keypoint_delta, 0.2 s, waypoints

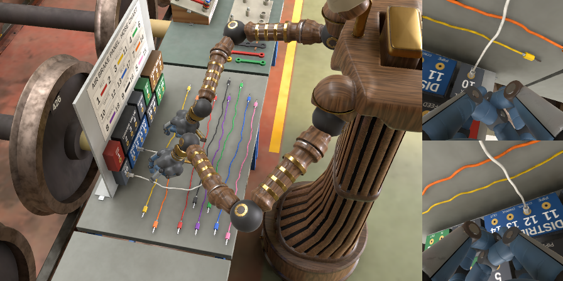R -239 1561 1347, -52 83 22, -85 -49 -16, 0, tips 0 28 136, -29 2 101, 0 28 179, -27 0 179. L -301 1567 1115, -57 82 5, 68 50 -54, 0, tips 0 -27 135, -29 -2 101, 0 -27 179, -27 0 179. Base. Camera 1705, -3 77 64, 100 4 0

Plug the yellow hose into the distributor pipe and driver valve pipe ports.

R503501539516502519514503524t500507486i504498513m500500500r500500501 L502498504505501477502502474t500493487i504502512m500499499r500500500 B500500500
